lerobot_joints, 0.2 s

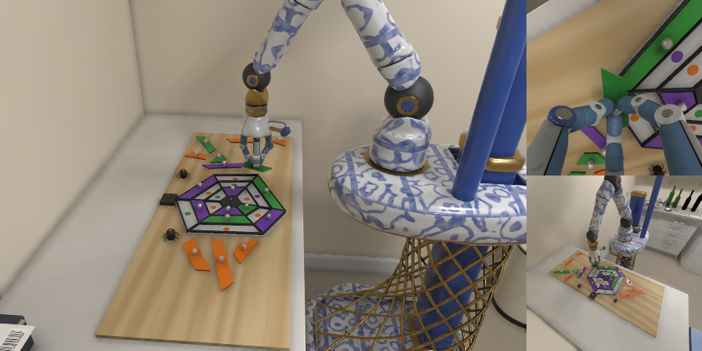R joints 14 29 1 123 -1 29 -48, 429 -91 72, -1 0 -100, 82 58 -1, 8, tips 0 -10 146, 12 6 146, -10 6 146. Torso joints 533. Base. Camera 348 993 675, 5 -86 -51, -100 -7 2
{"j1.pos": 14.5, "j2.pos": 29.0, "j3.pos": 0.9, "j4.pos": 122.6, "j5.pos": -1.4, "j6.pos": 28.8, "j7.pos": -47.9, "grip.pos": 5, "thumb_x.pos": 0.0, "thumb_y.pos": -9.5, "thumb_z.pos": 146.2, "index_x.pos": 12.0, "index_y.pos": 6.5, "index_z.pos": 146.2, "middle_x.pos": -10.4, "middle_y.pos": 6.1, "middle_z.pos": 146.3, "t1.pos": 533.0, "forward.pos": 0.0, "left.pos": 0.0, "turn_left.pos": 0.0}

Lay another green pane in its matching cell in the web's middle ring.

{"j1.pos": 13.8, "j2.pos": 32.6, "j3.pos": 5.6, "j4.pos": 116.6, "j5.pos": -6.4, "j6.pos": 31.3, "j7.pos": -58.0, "grip.pos": 0, "thumb_x.pos": 0.0, "thumb_y.pos": -1.4, "thumb_z.pos": 141.7, "index_x.pos": 1.2, "index_y.pos": 0.2, "index_z.pos": 140.4, "middle_x.pos": 0.1, "middle_y.pos": 0.0, "middle_z.pos": 140.0, "t1.pos": 533.1, "forward.pos": 0.0, "left.pos": 0.1, "turn_left.pos": 0.0}
